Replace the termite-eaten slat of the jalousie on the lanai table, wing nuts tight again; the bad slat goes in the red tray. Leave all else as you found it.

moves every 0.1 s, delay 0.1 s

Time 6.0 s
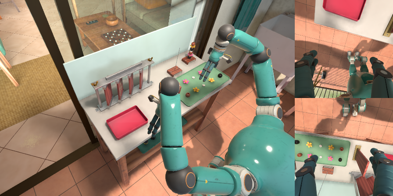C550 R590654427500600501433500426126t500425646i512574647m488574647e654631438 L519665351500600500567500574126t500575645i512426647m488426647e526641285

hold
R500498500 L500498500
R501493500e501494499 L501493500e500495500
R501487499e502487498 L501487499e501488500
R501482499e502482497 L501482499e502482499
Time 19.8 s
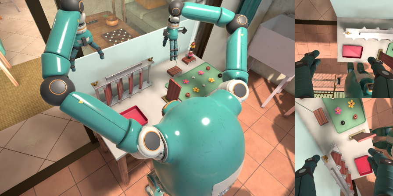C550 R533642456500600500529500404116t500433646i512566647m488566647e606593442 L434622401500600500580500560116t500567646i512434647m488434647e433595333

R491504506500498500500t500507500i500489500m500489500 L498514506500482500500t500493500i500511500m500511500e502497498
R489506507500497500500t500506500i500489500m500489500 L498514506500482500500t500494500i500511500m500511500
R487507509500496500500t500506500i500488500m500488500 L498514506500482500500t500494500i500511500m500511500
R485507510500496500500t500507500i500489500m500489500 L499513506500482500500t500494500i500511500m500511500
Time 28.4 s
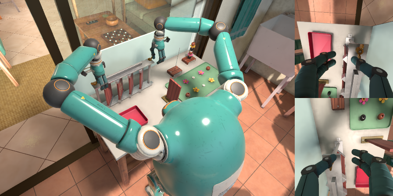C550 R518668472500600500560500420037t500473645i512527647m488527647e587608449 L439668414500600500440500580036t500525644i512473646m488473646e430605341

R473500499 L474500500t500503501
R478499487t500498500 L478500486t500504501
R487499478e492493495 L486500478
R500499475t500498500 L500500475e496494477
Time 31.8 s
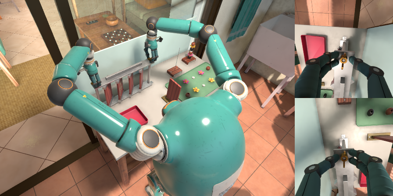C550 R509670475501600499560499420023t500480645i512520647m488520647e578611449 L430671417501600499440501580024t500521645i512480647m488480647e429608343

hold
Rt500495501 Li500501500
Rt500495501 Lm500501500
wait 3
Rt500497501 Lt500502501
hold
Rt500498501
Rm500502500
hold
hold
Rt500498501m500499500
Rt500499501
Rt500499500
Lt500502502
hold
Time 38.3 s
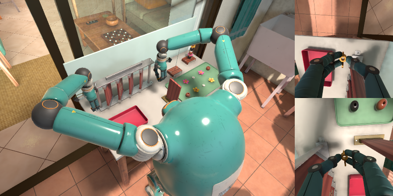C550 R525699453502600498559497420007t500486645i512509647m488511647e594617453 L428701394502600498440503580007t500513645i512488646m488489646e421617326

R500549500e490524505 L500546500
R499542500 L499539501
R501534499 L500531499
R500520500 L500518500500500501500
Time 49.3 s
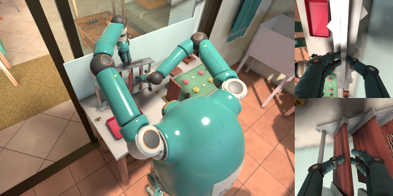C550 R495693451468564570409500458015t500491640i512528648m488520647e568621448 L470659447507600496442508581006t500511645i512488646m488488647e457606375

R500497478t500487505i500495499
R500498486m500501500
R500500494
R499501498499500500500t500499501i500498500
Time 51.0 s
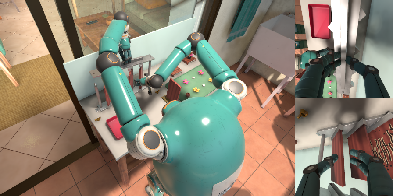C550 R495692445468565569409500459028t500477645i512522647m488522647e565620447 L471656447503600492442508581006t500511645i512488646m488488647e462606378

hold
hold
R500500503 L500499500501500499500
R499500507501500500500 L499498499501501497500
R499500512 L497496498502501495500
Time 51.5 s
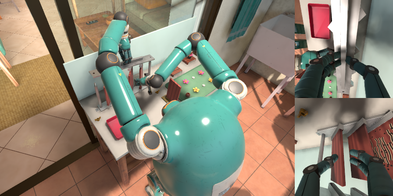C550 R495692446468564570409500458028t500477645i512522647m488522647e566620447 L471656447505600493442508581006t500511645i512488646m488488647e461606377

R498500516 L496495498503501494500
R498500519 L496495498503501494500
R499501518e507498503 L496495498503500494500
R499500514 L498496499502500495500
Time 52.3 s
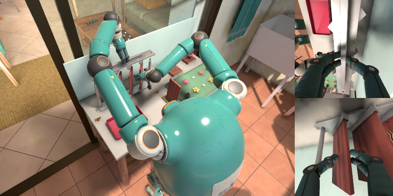C550 R494692456468564570409500459028t500477645i512522647m488522647e570620449 L469653446517598498445511583006t500511645i512488646m488488647e455606373

Rt500504500i500495500m500496500
Ri500494500m500495500
Rt500504500i500494499m500495500
Rt500504500i500498499m500495500
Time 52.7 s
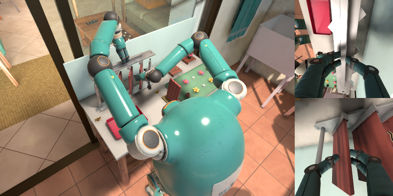C550 R494692456468564570409500459021t500480645i512519647m488519647e570620449 L469653446518598498445512583006t500511645i512488646m488488647e455607374

Rt500504500m500495500
Rt500504500m500495500 L500499500
Rt500504500i500499500m500495500
Rt500505500m500496500
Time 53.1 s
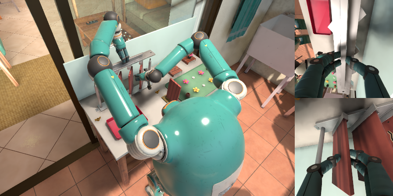C550 R494692456468564570409500459014t500485645i512519647m488513647e570620449 L469654446518598498445512583006t500511645i512488646m488488647e455607374

Rt500506498i500494498m500496498
Rt500518491i500483494m500487494
Rt500528482i500474488m500478488
Rt500530480i500472486m500476487
R500500500t500529482i500471486m500476487
R502503501
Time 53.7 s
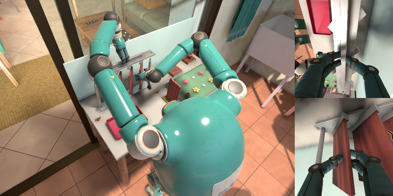C550 R494692456469564570409500459006t500490643i512518646m488509646e570620449 L469654447518598498445512583006t500511645i512488646m488488647e455607374

R504507502t500527484
R505510503
R506514504
R506517506
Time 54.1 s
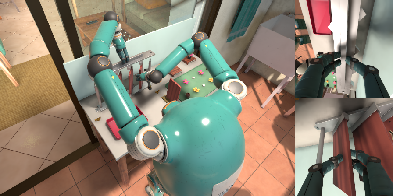C550 R495693457467563571409499459005t500492642i512518647m488510646e571621450 L469653446518598498445512583006t500511645i512488646m488488647e455607374

R506520506t500526484i500472487
R506522507
R505521507
R506520506t500522488
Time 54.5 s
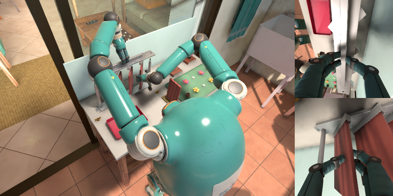C550 R496696458467563571409498459004t500495639i512521648m488512647e571624451 L469654446518598498445512583006t500511645i512488646m488488647e455607374

R506518506
R505517506
R505516506
R505517506
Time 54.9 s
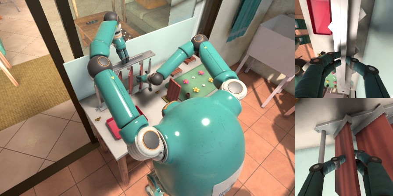C550 R496698458467562571409498459004t500496639i512521648m488513647e572625451 L469654446518598498445512583006t500511645i512488646m488488647e455607374

hold
hold
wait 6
L500499503t500469480i500525487m500529484
L500499504
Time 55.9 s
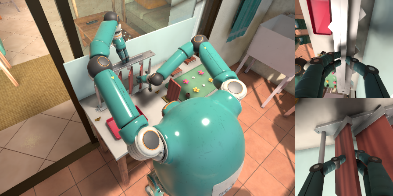C550 R496699458467562571409498459004t500497639i512522648m488513647e572626451 L469653446518598498445512583006t500511645i512488646m488488647e455607374

hold
hold
hold
R501504501 L493500496e495495493
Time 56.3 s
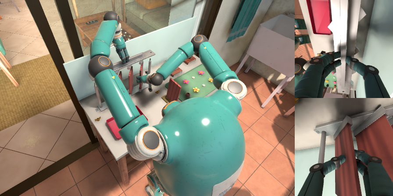C550 R496699458467562571409498459004t500497639i512522648m488514647e572626451 L469653446518598498445512583006t500511645i512488646m488488647e456607374

R498497498t500515492i500475490m500478490 L485500489
R497496498t500506497i500491497m500492497 L474498480
R498496498t500500499i500501500m500501500 L467497472
R499496495t500498500i500502500m500502500 L463498468
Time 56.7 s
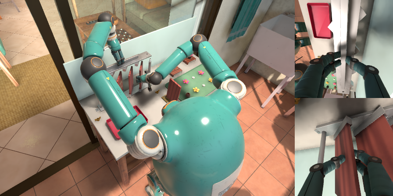C550 R496698458469564570408500460005t500496640i512522648m488514648e571625451 L460653441518598498445512583006t500511645i512488646m488488647e450605369

R500495491t500497500i500503500m500503500 L462500468
R501495484t500497499i500504499m500504499e493493495 L462502469
R501493479t500489503m500508499 L461502469
R501491479t500488505i500500499m500507499 L462500468
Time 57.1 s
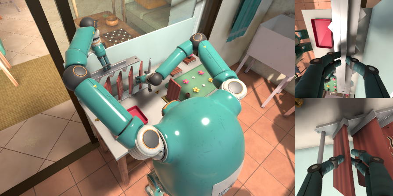C550 R495695453468564570409500458013t500492640i512526648m488518647e569623449 L443653428518598498445511583006t500511645i512488646m488488647e439605356

R501489482500499499500t500488505i500499499m500506499 L462500468
R502485485498495496500t500483503i500507499m500511499 L462500469
R504480489496491493500t500485502m500510500 L462500469e490501476
R505480494494488491500i500506500 L463499469e492500478
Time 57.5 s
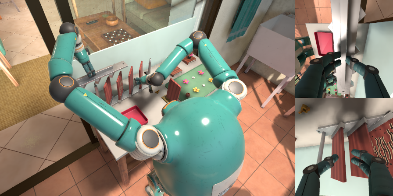C550 R496689446467566567411503454037t500475645i512529647m488528646e567618448 L426653415518598498445512583006t500511645i512488646m488488647e431606344

R506483498494486490500t500494500 L463499469
R506484500494485489500m500501500 L462500469
R505485500494485489500 L462501469
R505484500494486489500 L461500468
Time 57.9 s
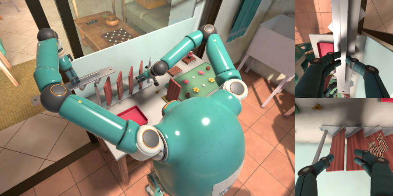C550 R498680444465579551426511434050t500466645i512533647m488533647e580608448 L406653400518598498445512583006t500511645i512488646m488488647e426608334

R505484500494486489500 L462499469
R505483500494486490500 L463500469
R505484500494485490500 L465499471
R505484501494485489500 L473499478
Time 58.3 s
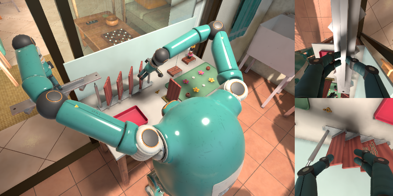C550 R501673443469588536444513418050t500466645i512533647m488533647e587604447 L389653387518598498445512583006t500511645i512488646m488488647e424610331

R505485501494486489500 L482500485
R504485502494486489500 L491500493
R503487504494485489500
R501488508494485489500
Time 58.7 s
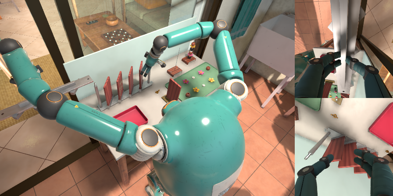C550 R502667444477595521465512407050t500466645i512533647m488533647e588603447 L384653384518598498445512583006t500511645i512488646m488488647e424611332

R499492513494486489500
R494496520494486490500
R490500527495486490500e479508499
R488502532495487491500
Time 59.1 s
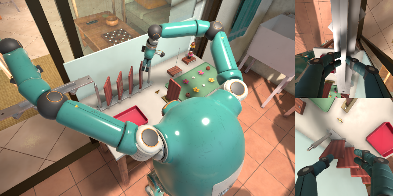C550 R501664450488599509484507402050t500466645i512533647m488533647e585605448 L384653384517598497445512583006t500511645i512488646m488488647e424611332

R487503532496488491500
R490503527497490493500 L500498500501500500500
R493503520498493495500
R496501512499496497500
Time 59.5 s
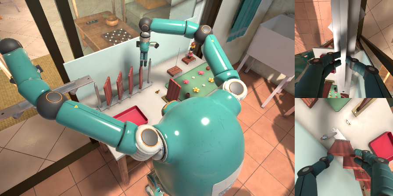C550 R497665462499600500501500400050t500466645i512533647m488533647e572610447 L384654384517598498445511583006t500511645i512488646m488488647e424611331

hold
L501499500
hold
hold
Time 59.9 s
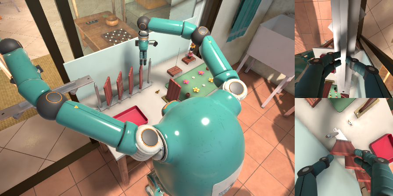C550 R497666464501600500503500400050t500466645i512533647m488533647e569612446 L384654384517598498445511583006t500511645i512488646m488488647e424611331

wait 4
R501500500 L501498498
hold
hold
L500499500
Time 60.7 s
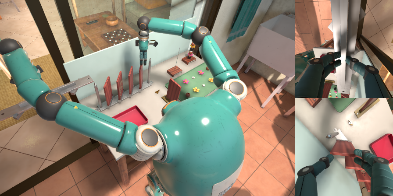C550 R497665464501600500503500400050t500466645i512533647m488533647e569612446 L384653383517598498445511583006t500511645i512488646m488488647e424611330

hold
R500502500
R498508499500500501500
R495514498
R496514498
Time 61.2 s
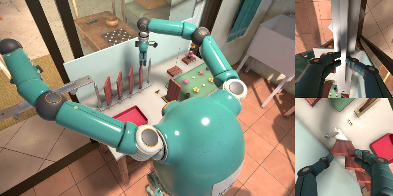C550 R496668464500600500503500400050t500466645i512533647m488533647e569613447 L384653383517598498445511583006t500511645i512488646m488488647e424611330

R498510498
R500508499
R501506500e500500500
R502504501e501498499
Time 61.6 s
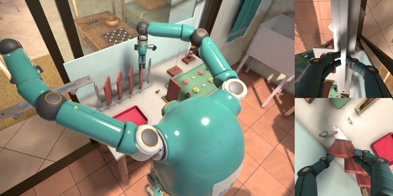C550 R495672464500600500503500400050t500466645i512533647m488533647e568615447 L384653383517598498445511583006t500511645i512488646m488488647e424611330

R503505502
R504505502
R504506503
R503507503t500499501
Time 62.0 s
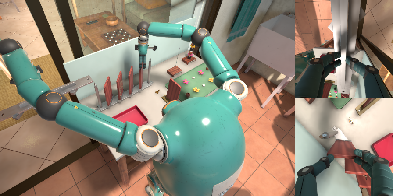C550 R496672464499600501503501400049t500467645i512533647m488534646e569614447 L384654383517598498445511583006t500511645i512488646m488488647e424611331

R502509502
R501511502
R501512501t500497502m500498501
R501512501t500497501m500498501
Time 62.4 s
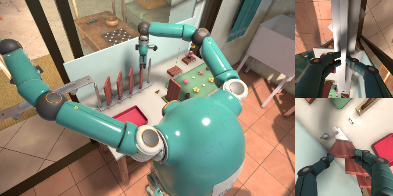C550 R496672464499600501503501400049t500466645i512533647m488533646e570614447 L384654383517598498445511583006t500511645i512488646m488488647e424611331

Rt500498501
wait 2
Rm500501502
hold
Rt500500501
hold
Rt500501501m500502503
hold
Rt500501500m500503502
R502514502499500498500
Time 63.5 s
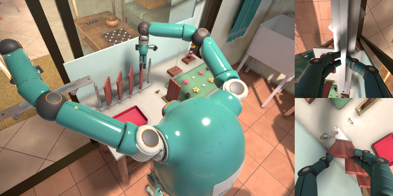C550 R496672464498600500503500400050t500465646i512533647m488531646e570615447 L384654383517598498445511583006t500511645i512488646m488488647e424611331

R502517502499500497500m500504502
R502518502t500501500
R502519502
R502519501
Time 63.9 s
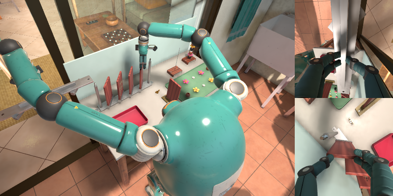C550 R496673464500600500503500400049t500466645i512533647m488533646e569615447 L384653383517598498445511583006t500511645i512488646m488488647e424611331

R502518501
R502518501t500499501
hold
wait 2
Rt500498501
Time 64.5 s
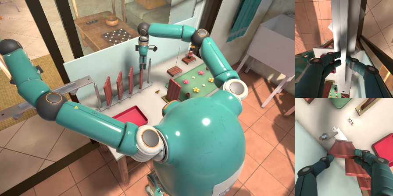C550 R496674464499600500503500400049t500467645i512533647m488533646e569616447 L384653383517598498445511583006t500511645i512488646m488488647e424611331

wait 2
R502514502
R502510502500500497500
R502505501
R502499501t500493501i500504500m500505501
R501493501t500483501i500512500m500516501
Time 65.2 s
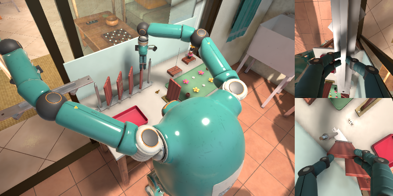C550 R496674464501600499503499400050t500466646i512533647m488534647e569616447 L384654383517598498445511583006t500511645i512488646m488488647e424611331

R499487499501500501500t500477500i500520500m500527499
R492485493t500476499i500526500m500526498
R485489487500501501500t500481498i500522499m500518498
R479496483t500489499e480496489
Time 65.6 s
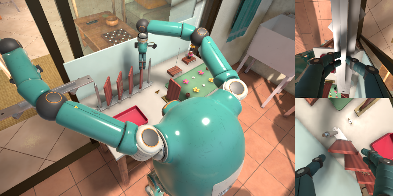C550 R493667462500600500502500400104t500439646i512559647m488562647e566613445 L384653383517598498445511583006t500511645i512488646m488488647e424611330

R477501481500501500500m500503500
R476503481500501500500t500499500i500502500
R477504481500502500500
R477504481
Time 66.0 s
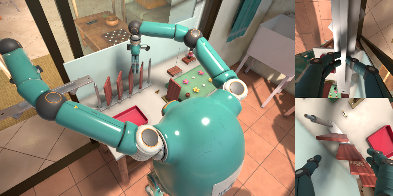C550 R483668454500600500500500400113t500434645i512565646m488565647e556613440 L384653383517598498445511583006t500511645i512488646m488488647e424611330

R476503481499501500500
R476503481499501500500
R477503481500501500500
R477503481500501500500e477503478
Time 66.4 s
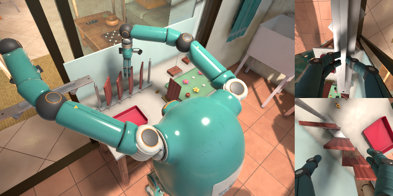C550 R472669447500600500499500400113t500434645i512565647m488565647e545616433 L384653383517598498445511583006t500511645i512488646m488488647e424611330

R478503481500501500500
R482503485500501500500
R487502489
R493502495
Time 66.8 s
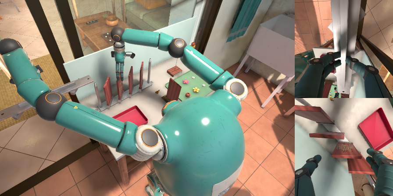C550 R464669441500600500497500400113t500434645i512565647m488565647e538617426 L384653383517598498445511583006t500511645i512488646m488488647e424611330

hold
R500501500 L500500500
hold
hold
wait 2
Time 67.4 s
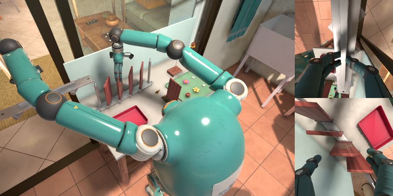C550 R463669440500600500497500400113t500434645i512565647m488565647e535618424 L384653383517598498445511583006t500511645i512488646m488488647e424611330

R501505500
R500511500
R499517499500501500500
R499520499
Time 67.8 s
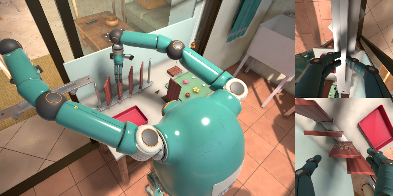C550 R463672440500600500497500400113t500434645i512565647m488565647e536619424 L384653383517598498445511583006t500511645i512488646m488488647e424611330

R500519499
R500513500
R500507500
hold
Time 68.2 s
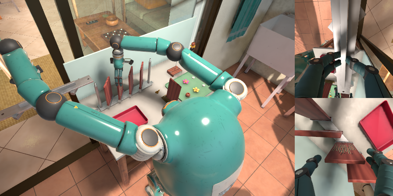C550 R462679440500600500496500400113t500434645i512565647m488565647e536623426 L384653383517598498445511583006t500511645i512488646m488488647e424611330

hold
Rt500505500i500496500m500496500
Rt500513500i500488500m500488500
Ri500488500
Rt500509500i500488500m500489500
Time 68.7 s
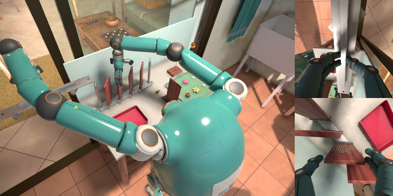C550 R462680439500600500496500400098t500442645i512558647m488558647e536623426 L384653383517598498445511583006t500511645i512488646m488488647e424611330

Rt500505500i500488500m500501500
Rt500500501i500496500m500495500
Rt500513501i500488500m500483500
Rt500529499i500479498m500471499
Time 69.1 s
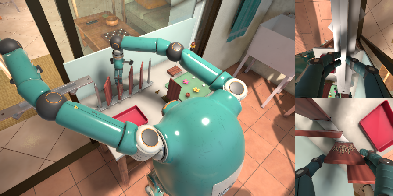C550 R462680439500600500497500400086t500447646i512546647m488555646e536623426 L384653383517598498445511583006t500511645i512488646m488488647e424611330

R500499500t500534496i500475497m500468498 Lt500469481m500530483
R500494500t500536495i500475495m500460495
R500488499t500539491i500483496m500456494
R500482499t500537492
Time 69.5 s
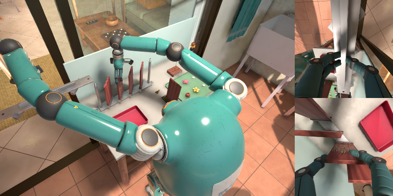C550 R462679440501600500497500400070t500451646i512520643m488556646e536623426 L384654383517598498445511583006t500511645i512488646m488488647e424611331

R500479499t500531494i500501501m500461496
R501479497t500521497i500509503m500465498
R503479492t500513499i500514504m500470499e503486498
R506489480t500507500i500515503m500474500e509484505
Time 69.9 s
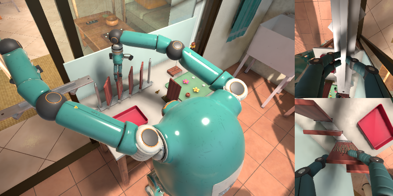C550 R462670439500600500497500400069t500453645i512520644m488559646e535619424 L384653383517598498445511583006t500511645i512488646m488488647e424611330

R509497466t500505500i500512502m500477500e513484509
R511501456t500505500i500509501m500479501e515487509
R513500453499499502500t500510500i500503500m500477500e512486508
R513503458498494505500t500517499i500497499m500475499
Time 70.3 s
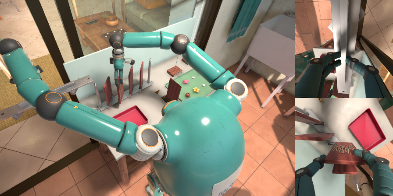C550 R466669420499600500497500400079t500448645i512534646m488555646e542611427 L384653383517598498445511583006t500511645i512488646m488488647e424611331

R512506467497490508500t500524498i500491498m500471498
R511508476497488510500t500525498i500491498m500470498
R510509483496487511500t500523498i500494499m500471498
R508509486496486511500t500520499i500500501m500473499
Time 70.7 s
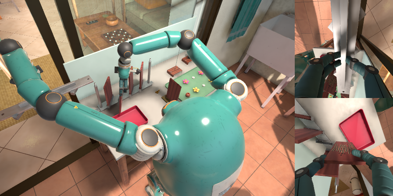C550 R470672409485599496514498401074t500449645i512525644m488555646e550611435 L384654383517598498445511583006t500511645i512488646m488488647e424611331

R508508488496486511500t500516500i500504501m500475500e518506517
R508509489497487511500t500513500i500506501m500478500
R508509489497487512500t500510500i500507500m500479500
R508510488496486511500m500480500
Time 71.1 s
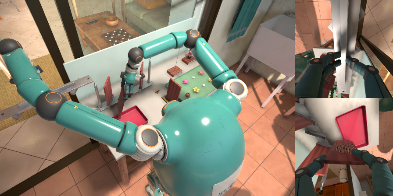C550 R473676404472595488532498405076t500449645i512529645m488555646e556613440 L384653383517598498445511583006t500511645i512488646m488488647e424611330

R508509489496486511500t500513500i500502500m500477500
R508509489496487511500t500518500i500497500m500474500
R508509489497487511500t500521499i500494499m500471499
R507509488497486512500t500522499i500494500
